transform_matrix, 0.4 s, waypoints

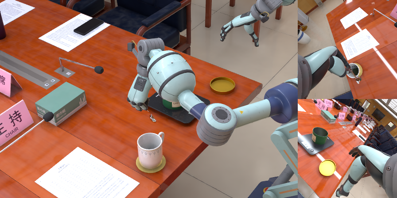R 465 -73 965, -1 0 -100, 97 26 -1, 96, tips 15 -21 117, 21 115 119, 4 116 120, -13 115 117. L 495 494 1010, 8 -35 -93, 7 -93 36, 0, tips 16 -41 123, 17 -52 125, 7 -45 63, -10 -44 56. Camera -331 1417 2041, 51 -59 -63, -78 -62 -5
right matrix: -0.256 0.967 -0.009 0.465 0.967 0.256 -0.005 -0.073 -0.002 -0.010 -1.000 0.965; gripper: 0.096; thumb: 0.015 -0.021 0.117; index: 0.021 0.115 0.119; middle: 0.004 0.116 0.120; ring: -0.013 0.115 0.117
left matrix: 0.994 0.071 0.084 0.495 0.096 -0.931 -0.353 0.494 0.053 0.359 -0.932 1.010; gripper: 0.000; thumb: 0.016 -0.041 0.123; index: 0.017 -0.052 0.125; middle: 0.007 -0.045 0.063; ring: -0.010 -0.044 0.056

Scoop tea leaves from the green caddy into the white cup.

right matrix: -0.257 0.966 -0.010 0.465 0.967 0.257 -0.005 -0.073 -0.002 -0.010 -1.000 0.965; thumb: 0.015 -0.022 0.118; index: 0.021 0.116 0.119
left matrix: 0.990 0.122 0.070 0.532 0.141 -0.863 -0.485 0.421 0.001 0.490 -0.872 1.000; thumb: 0.019 -0.058 0.116; index: 0.020 -0.034 0.116
